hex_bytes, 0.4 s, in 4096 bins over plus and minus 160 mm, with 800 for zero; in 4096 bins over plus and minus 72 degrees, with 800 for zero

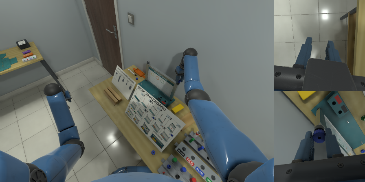R 317 633 605, 0 100 0, -98 0 -19, 27. L -489 678 447, -24 92 30, 88 7 47, 32. Base. Head 0 52. Camera 918, 0 78 62, 100 0 0

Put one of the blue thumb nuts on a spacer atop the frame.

8087F4869800800800CFF800800800800800800A78800800800800800
